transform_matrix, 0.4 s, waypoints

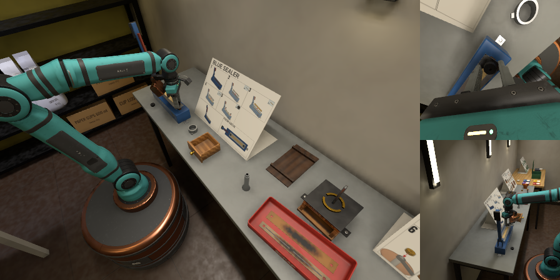R 444 -121 98, 0 0 -100, -85 -53 0, 36. Base. Camera -87 -796 710, 50 46 -74, 60 -80 -9
matrix: 0.531 -0.847 0.004 0.444 -0.847 -0.531 -0.001 -0.121 0.003 -0.003 -1.000 0.098; gripper: 0.036
base: 0.000 0.000 0.000

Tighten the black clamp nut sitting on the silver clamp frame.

matrix: 0.508 -0.861 0.000 0.443 -0.861 -0.508 -0.002 -0.121 0.001 0.001 -1.000 0.098; gripper: 0.000
